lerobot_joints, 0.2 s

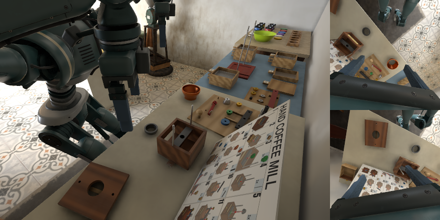R joints -4 111 24 107 -64 102 -155, 348 -410 308, 0 0 -100, 0 100 0, 110. L joints 122 8 -92 79 121 -98 73, 416 -25 336, 0 0 -100, 0 100 0, 110. Torso joints 353. Base. Camera 417 -689 512, 0 79 -62, 100 -2 -2
{"right_j1.pos": -3.6, "right_j2.pos": 111.0, "right_j3.pos": 24.2, "right_j4.pos": 106.8, "right_j5.pos": -63.5, "right_j6.pos": 102.0, "right_j7.pos": -155.3, "right_grip.pos": 100, "left_j1.pos": 122.0, "left_j2.pos": 8.1, "left_j3.pos": -92.1, "left_j4.pos": 79.5, "left_j5.pos": 120.9, "left_j6.pos": -97.9, "left_j7.pos": 73.0, "left_grip.pos": 100, "t1.pos": 353.2, "forward.pos": 0.0, "left.pos": 0.0, "turn_left.pos": 0.0}

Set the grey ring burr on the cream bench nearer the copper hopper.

{"right_j1.pos": -3.6, "right_j2.pos": 111.0, "right_j3.pos": 24.2, "right_j4.pos": 106.8, "right_j5.pos": -63.5, "right_j6.pos": 101.9, "right_j7.pos": -155.2, "right_grip.pos": 100, "left_j1.pos": 122.0, "left_j2.pos": 8.2, "left_j3.pos": -92.1, "left_j4.pos": 79.5, "left_j5.pos": 120.9, "left_j6.pos": -97.9, "left_j7.pos": 73.0, "left_grip.pos": 100, "t1.pos": 353.2, "forward.pos": 0.7, "left.pos": -29.5, "turn_left.pos": 2.1}
